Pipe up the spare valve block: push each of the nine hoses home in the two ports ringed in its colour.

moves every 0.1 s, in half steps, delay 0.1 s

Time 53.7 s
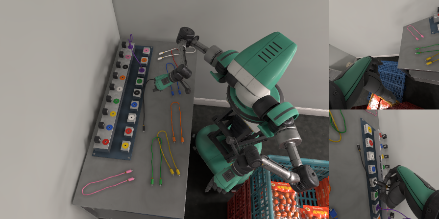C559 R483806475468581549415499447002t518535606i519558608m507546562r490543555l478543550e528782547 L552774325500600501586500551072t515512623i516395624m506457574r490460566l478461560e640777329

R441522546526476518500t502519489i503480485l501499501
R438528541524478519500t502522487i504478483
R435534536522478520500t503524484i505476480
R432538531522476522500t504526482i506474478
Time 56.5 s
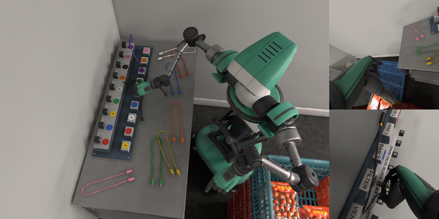C559 R446836491428545553439498420003t517534606i519558608m507546563r490544555l478542550e537790555 L552774325500600501586500551072t515512623i516395624m506457574r490460566l478461560e640777329

R502510499498500501500t502515492i503484488m500499500
R503510498497498502500t503518490i504481486
R507512496497498502500t503520488i504479483
R508512498497500502500t504523486i505477481
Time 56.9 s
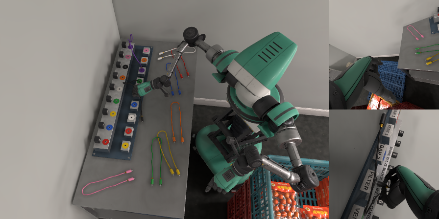C559 R447837491427545552440495420002t516535606i519558608m507545563r490544555l478542550e537790555 L552774325500600501586500551072t515512623i516395624m506457574r490460566l478461560e640777329

R506514499t505525484i506475479
R503512498497500499500t505526482i506474477
R502512499t506526483
hold
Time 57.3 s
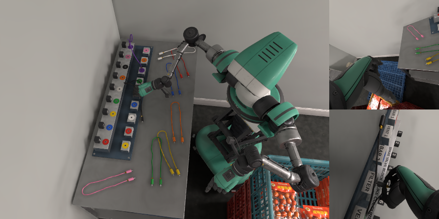C559 R447837491427545551440493420002t515535606i518558608m507545563r490544555l478542550e537790556 L552774325500600501586500551072t515512623i516395624m506457574r490460566l478461560e640777329

hold
hold
hold
hold
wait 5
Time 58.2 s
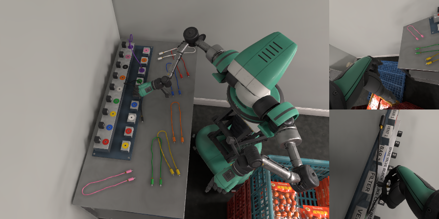C559 R447838491427545551440494420002t515535606i518558608m507545563r490544555l478542550e537790556 L552774325500600501586500551072t515512623i516395624m506457574r490460566l478461560e640777329

hold
hold
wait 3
R502506499
hold
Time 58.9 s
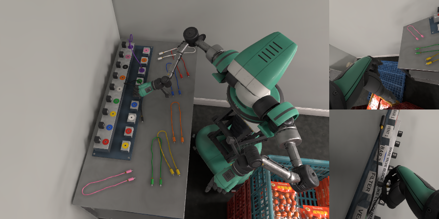C559 R447838491427545551440494420002t516535606i518558608m507545563r490544555l478542550e537790556 L552774325500600501586500551072t515512623i516395624m506457574r490460566l478461560e640777329

hold
hold
hold
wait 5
R498510501496500505500
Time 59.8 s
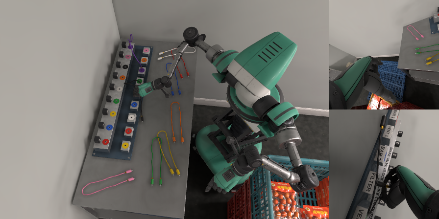C559 R447838491427545551440494420002t516535606i518558608m507545563r490544555l478542550e537790556 L552774325500600501586500551072t515512623i516395624m506457574r490460566l478461560e640777329

R497516504490500508500
R498522505488500507500t507526483
R498528505490500506500
R497534504491500505500
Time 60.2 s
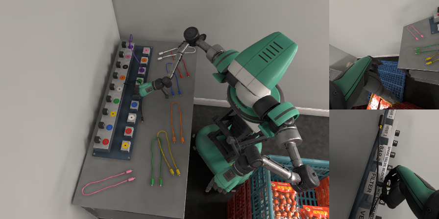C559 R447839491424544548441484421001t515535606i518558608m507545563r490544555l478542550e538791556 L553774324499600501586500551072t515512623i516395624m506457574r490460566l478461560e640777329

R497538504492500502500t507526481i506474479
R498536505494500501500
R497534506496500500500
R497530506496500500500
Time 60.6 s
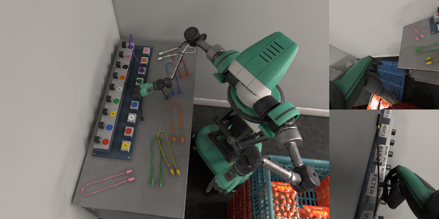C559 R447840491422543546441478422000t511536604i518559607m507545563r490544555l478542550e538791556 L553774324499600501586500551072t515512623i516395624m506457574r490460566l478461560e640777329

hold
R497518502509500491500
R496506500518500483500
R497498499521500484500
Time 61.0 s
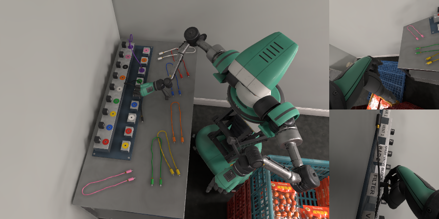C559 R447840491424544547441481422000t512537604i519559607m507545563r490544555l478542550e538791556 L553774324499600501586500551072t515512623i516395624m506457574r490460566l478461560e640777329

R497494499517500489500
R499494498510500492500
hold
Rt506524484i505475483
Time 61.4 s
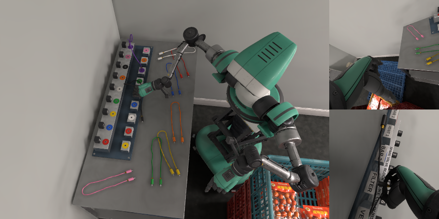C559 R447839491427545551440493421001t515536605i519559607m507545563r490544555l478542550e537791556 L552774325500600501586500551072t515512623i516395624m506457574r490460566l478461560e640777329

Rt506526481i506473480
Rt505521487i504478486
Rt502508496i502491496
R500498500t500499500i500500499
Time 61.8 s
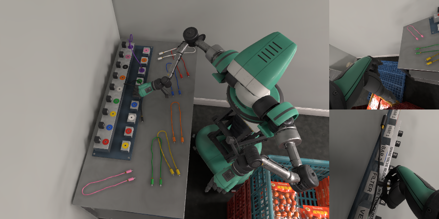C559 R447839491427545551440493420001t515536606i519558608m507545563r490544555l478542550e537790556 L552774325500600501586500551072t515512623i516395624m506457574r490460566l478461560e640777329

Rt500499499i499501499
Rt500498499i499502499
Rt500498499i500502500
Rt500494500i500505500m500500502r500499501l500499501
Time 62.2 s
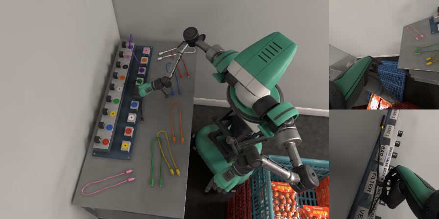C559 R447839491427545551440493421004t515533605i518561607m507545563r490544555l478542550e537790556 L552774325500600501586500551072t515512623i516395624m506457574r490460566l478461560e640777329

Rt501494501i499506500m500499506r500496503l500499503
Ri499504500m500498507r500499505l501497504
Rt502499501m500499507r500498505l501498506
Rm500500506r500499506l500499503
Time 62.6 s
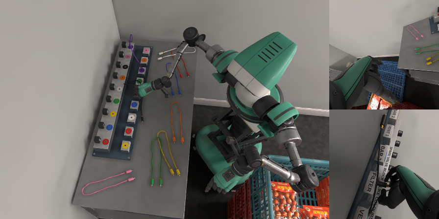C559 R447839491427545551440493421012t516527606i518566607m507543570r490541560l479539555e537790556 L552774325500600501586500551072t515512623i516395624m506457574r490460566l478461560e640777329

R500502500r500499505l500500502
R503498496r500500504l500500502
R512480484499502498500r500500502
R519460469494504494500m500500501r500500502
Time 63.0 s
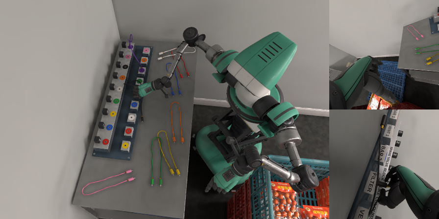C559 R447838491427546552439493421012t517528606i518566607m507544574r490540565l478539557e537790555 L552774325500600501586500551072t515512623i516395624m506457574r490460566l478461560e640777329

R515452462486510487500r500500501l501500502
R508456461480516481500
R502462462477518479500
R500466463476520477500t500497500i499503500
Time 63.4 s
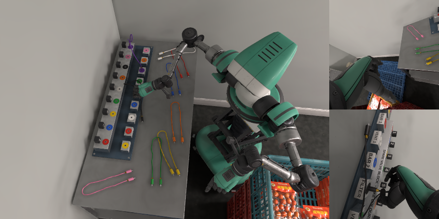C559 R450829482439561551431491428012t517528606i518566607m507544574r490540566l479539559e532789551 L552774325500600501586500551072t515512623i516395624m506457574r490460566l478461560e640777329

R502468462476520477500t499491501i498508500
R503472460477520479500t498486503i498513503
R505476459475518480500t497483510i498516511
R507480459474518478500t499485515i499515517
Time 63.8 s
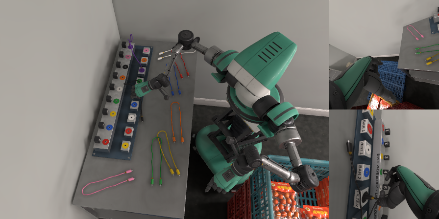C559 R452824473458578546420491441031t516515610i515579612m507544574r490540566l479539559e525788544 L552774325500600501586500551072t515512623i516395624m506457574r490460566l478461560e640777329

R510484460476520477500t501484514i500516514
R513488461476520477500t501483508i500514507
R517494461477518479500t501483502i500514500e482486471
R523500462477518479500t500488499i500510498e486490478
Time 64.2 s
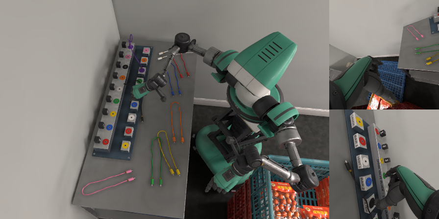C559 R455822464478591535411496454063t516494624i515600625m507544574r490540566l479539559e520786537 L552774325500600501586500551072t515512623i516395624m506457574r490460566l478461560e640777329

R524504464475520480500t499494499
R525514468476520477500
R525514470476520477500
R527524474476518477500
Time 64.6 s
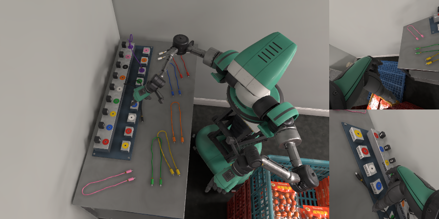C559 R460824457495598521406503466071t515488623i515605624m507544574r490540566l479539559e518786534 L552774324500600501586500551072t515512623i516395624m506457574r490460566l478461560e640777329

R529530477475518480500
R524536482478518480500
R517540489486512487500
R510536492494504494500
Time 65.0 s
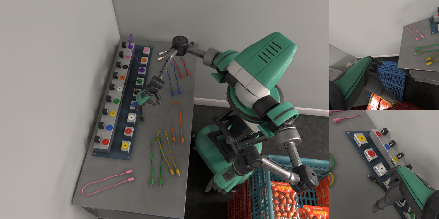C559 R467832451512599503403513477071t515488623i515605624m507544574r490540566l479539559e518788534 L552774325500600501586500551072t515512623i516395624m506457574r490460566l478461560e640777329

R505522497
hold
hold
hold
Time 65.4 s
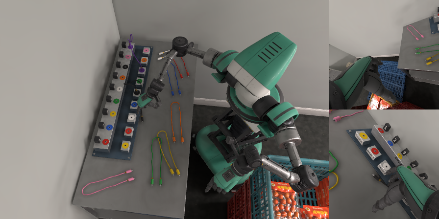C559 R467835451513599503404513477071t515488623i515605624m507544574r490540566l479539559e518789534 L552774325500600501586500551072t515512623i516395624m506457574r490460566l478461560e640777329

R500500500
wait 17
R500514500498500501500
R500528500
R502534499
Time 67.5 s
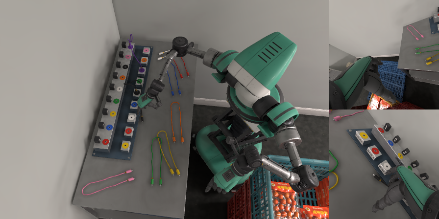C559 R467838451513599502403513477071t515488623i515605624m507544574r490540566l479539559e518790535 L552774325500600501586500551072t515512623i516395624m506457574r490460566l478461560e640777329

R501532497500502500500
R501526497
R500520500
R500516500
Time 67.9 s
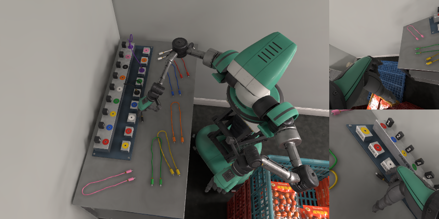C559 R467844450513599502403513478071t515488623i515605624m507544574r490540566l479539559e518792534 L552774324500600501586500551072t515512623i516395624m506457574r490460566l478461560e640777329

R500514500
R502508499
R504502500
R509500500
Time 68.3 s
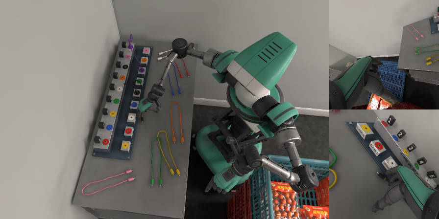C559 R468846450513599502403513478071t515488623i515605624m507544574r490540566l479539559e518792534 L552774325500600501586500551072t515512623i516395624m506457574r490460566l478461560e640777329

R512502500
R513506499
R515508498
R526504497e503494505
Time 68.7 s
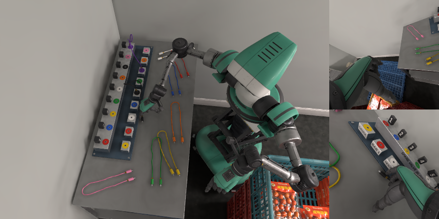C559 R470847450513599502403513478072t515488623i515605623m507544574r490540566l479539559e519793535 L552774325500600501586500551072t515512623i516395624m506457574r490460566l478461560e640777329

R537500496t500502501i500491502
R541498496t500508501i500485502
R543500495t500511501i500483496
R543500495t500514501i500487492
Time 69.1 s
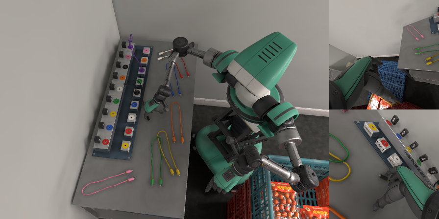C559 R479847449513599502403513478059t515493624i515591625m507544574r490540566l479539559e520792536 L552774325500600501586500551072t515512623i516395624m506457574r490460566l478461560e640777329

R538498495i500489485
R520486498t500505499i501489486
R501472502t500501498i501490491
R494460501t500504493i502490496
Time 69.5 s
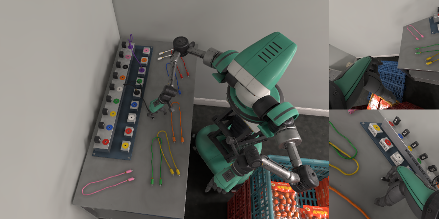C559 R483843449513599502403513478040t515504624i516575608m507544574r490540566l479539559e520792537 L552774325500600501586500551072t515512623i516395624m506457574r490460566l478461560e640777329

R496458500t501510486
R500474500t501511483i501495500
Rt500510487i500495500
Rt500509493
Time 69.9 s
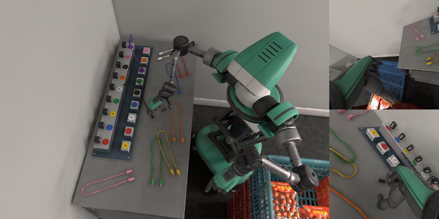C559 R483839449513599502403513478023t516517607i517567608m507544574r490540566l479539559e520790537 L552774325500600501586500551072t515512623i516395624m506457574r490460566l478461560e640777329

Rt501510498i500497500
Rt501505500i500499500
Rt500506499i501492497m500500498r500500498l500500499
Rt500497500i500499500m500500499r500500499
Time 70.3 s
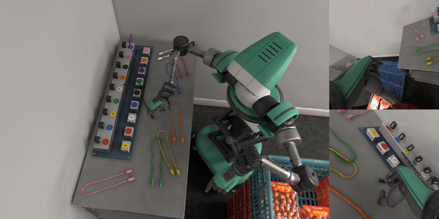C559 R483839449513599502403513478014t517525607i518565607m507544574r490540566l479539559e520790537 L552774325500600501586500551072t515512623i516395624m506457574r490460566l478461560e640777329

R500498500t501503500i500501501m499500500r499500500l500500501
R498486501496498500500t501505499i501498500l500500501
R495466503491496500500t501516495i502488494m500500498r500500498l500501498
R491464505483492498500t500502500i500501500m500500501r501500500l500501500
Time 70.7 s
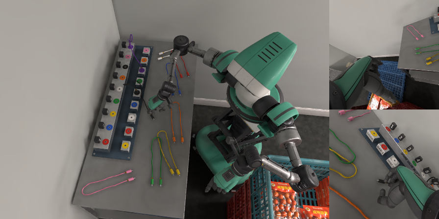C559 R482834449513599498404512475001t518534604i519557604m506543573r490540565l479539558e521790538 L552774324500600501586500551072t515512623i516395624m506457574r490460566l478461560e640777329

R485476506475486496500i499506502r500500501l500500501
R480496509470484496500m500500502l500500501
R475508509469484497500
R475524509467484498500
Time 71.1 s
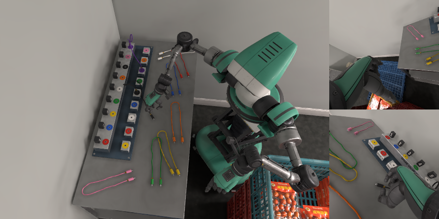C559 R478834449516597482407509464010t517529606i518565608m506543574r490540566l478540559e527790546 L552774325500600501586500551072t515512623i516395624m506457574r490460566l478461560e640777329

R475536509466484496500
R480548509469486497500l501499500
R483556507471486498500
R489554504478490498500
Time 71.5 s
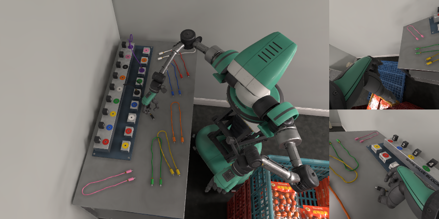C559 R474844450522589461413500451011t518529606i518566608m506543574r490540566l479539559e532791551 L552774325500600501586500551072t515512623i516395624m506457574r490460566l478461560e640777329

R493546504488496500500
R498528501
hold
hold
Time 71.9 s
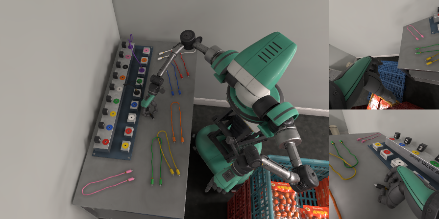C559 R473849450523588458413499450011t518529606i518566608m506543574r490540566l479539559e532792551 L552774325500600501586500551072t515512623i516395624m506457574r490460566l478461560e640777329

R500500500
R500504500
R501506502502502499500
R503510501
R502512499
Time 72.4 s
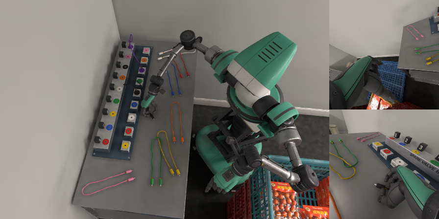C559 R473850451523588459413499451011t518529606i518566608m506543574r490540566l479539559e532792551 L552774325500600501586500551072t515512623i516395624m506457574r490460566l478461560e640777329

R500516500
R500514500
R500508500
hold
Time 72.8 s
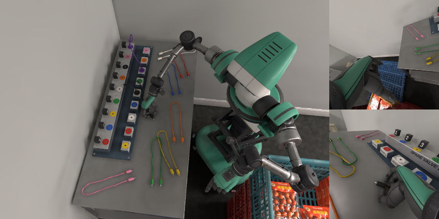C559 R473853450523588459413500451011t518529606i518566608m506543574r490540566l479539559e531793550 L552774325500600501586500551072t515512623i516395624m506457574r490460566l478461560e640777329

hold
Rt500503500i500497500
Rt500505500i500495500
Ri500495500
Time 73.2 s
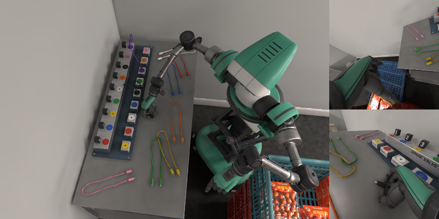C559 R473853451523588459413500451009t518530606i518565608m506543574r490540566l479539559e531793550 L552774325500600501586500551072t515512623i516395624m506457574r490460566l478461560e640777329

Ri501495500
Ri501495500
Rt500497500i500499500
Rt501509495i502489494m500500498r500500498l500500499
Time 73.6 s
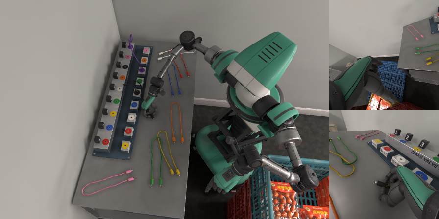C559 R473853451523588459413499451004t517533607i518559609m506543574r490540566l479539559e531793550 L552774325500600501586500551072t515512623i516395624m506457574r490460566l478461560e640777329

Rt502521487i504480485m500500497r500500497l500500498
Rt504529481i506474479m500500497l501500497
R500492500m500500497r500500497
R500484500t504526483i506476482m500500497r500500497l501501497
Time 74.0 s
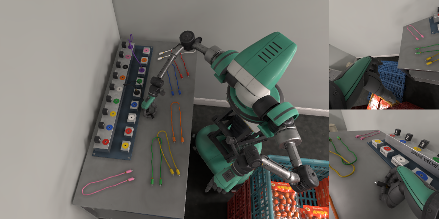C559 R473853451523588459413500451001t518535606i519558607m506543571r490540564l479539557e531793551 L552774325500600501586500551072t515512623i516395624m506457574r490460566l478461560e640777329

R500470500t503521486i505479485m500500497
R502464499t502517489i504482488m500500497r500500497l500500498
R503474501t501513492i503485491m500500497r500501497l500500498
Rt501512493i503486492m500500497l500500498
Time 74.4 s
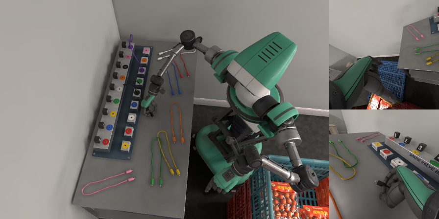C559 R473847450523588459413499451001t518535606i518558608m506543568r490540561l479539554e532792551 L552774325500600501586500551072t515512623i516395624m506457574r490460566l478461560e640777329

Rm500500497r500501497l500501498
R498500501
Ri503487492m500501498r500501498l500501498
hold
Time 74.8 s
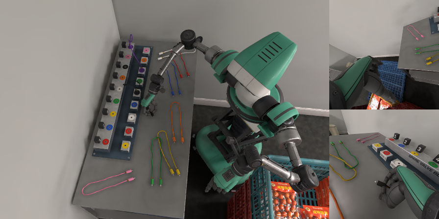C559 R473847451523588459413500451001t518535606i518558608m506543564r490541557l478540552e532792551 L552774325500600501586500551072t515512623i516395624m506457574r490460566l478461560e640777329

hold
Rm500501499r500501499l500501500
R502494503
R504472516501500502500
R505450534506500503500
